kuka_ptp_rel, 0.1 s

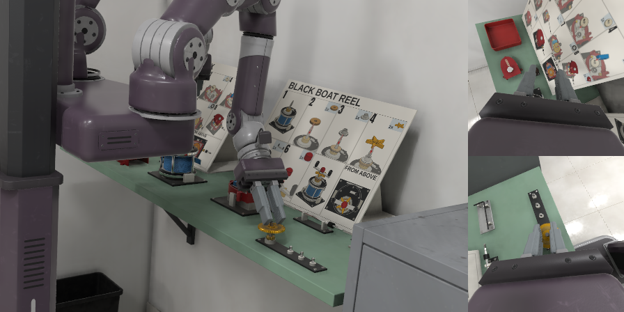R joints -21 46 31 110 -64 43 9, 289 -248 59, -15 -71 -69, -98 21 0, 19. L joints -7 18 22 123 -95 41 -24, 425 289 217, 35 61 -71, 87 -50 -1, 40. Torso joints 712. Base. Camera -615 -1272 511, 59 77 -24, 80 -59 8

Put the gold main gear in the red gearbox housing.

R: PTP_REL {A1 0.09, A2 0.04, A3 -0.01, A4 -0.01, A5 0.03, A6 0.08, A7 -0.08}
R: GRIP(0.0)
